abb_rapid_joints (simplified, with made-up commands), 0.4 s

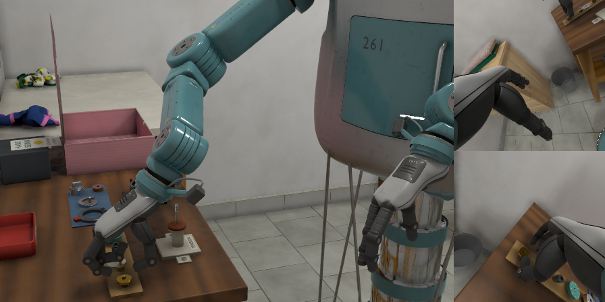R joints 53 27 -77 78 18 -66 89, 557 -179 826, 3 6 -100, 92 -40 0, 19, tips 17 23 106, 17 70 108, 6 44 74. L joints -4 25 -47 140 -19 -92 49, 280 119 899, 0 0 -100, -100 0 0, 96, tips 15 12 123, 21 -106 124, 4 -106 125. Torso joints 382. Camera 952 517 1306, -62 -71 -33, -75 66 0
T_ROB_R: MoveAbsJ [53.2,27.3,-77.1,78.0,17.6,-66.1,88.9], v10, fine, tool0;
T_ROB_R: g_MoveTo 18.6;
T_ROB_R: Set_thumb [16.7,23.4,106.1];
T_ROB_R: Set_index [16.8,70.4,107.9];
T_ROB_R: Set_middle [6.1,43.8,73.6];
T_ROB_L: MoveAbsJ [-4.2,25.4,-47.2,140.4,-18.5,-92.3,48.9], v10, fine, tool0;
T_ROB_L: g_MoveTo 96.0;
T_ROB_L: Set_thumb [15.2,12.0,123.1];
T_ROB_L: Set_index [21.2,-105.6,124.3];
T_ROB_L: Set_middle [4.1,-106.2,125.3];
Set_torso [382.4];

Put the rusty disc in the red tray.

T_ROB_R: MoveAbsJ [54.7,28.8,-75.9,82.4,19.3,-70.3,87.4], v80, fine, tool0;
T_ROB_R: Set_thumb [16.6,22.9,106.5];
T_ROB_R: Set_index [16.7,70.2,108.3];
T_ROB_R: Set_middle [6.1,43.8,73.1];
